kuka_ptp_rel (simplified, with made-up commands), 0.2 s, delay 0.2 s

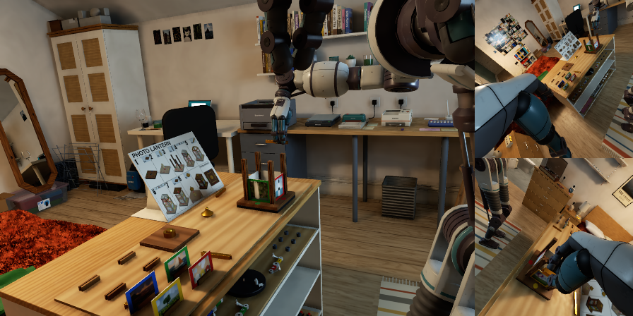R joints -30 68 43 89 110 -87 -90, 375 -708 249, 6 -2 -100, 31 95 0, 7, tips 22 44 153, 34 72 154, 9 71 154. L joints 89 127 -56 135 132 -72 -32, 246 454 572, 0 1 -100, -71 70 0, 119, tips 22 14 152, 30 -130 154, 6 -130 154. Torso joints 559. Base. Camera 294 758 568, 17 -95 -25, -98 -16 -8

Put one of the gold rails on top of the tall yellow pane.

R: PTP_REL {A1 0.60, A2 -0.30, A3 -1.50, A4 1.20, A5 -0.58, A6 2.05, A7 0.91}
R: GRIP(0.0)
L: PTP_REL {A1 0.09, A2 0.13, A3 -0.02, A4 0.05, A5 0.07, A6 -0.03, A7 -0.07}
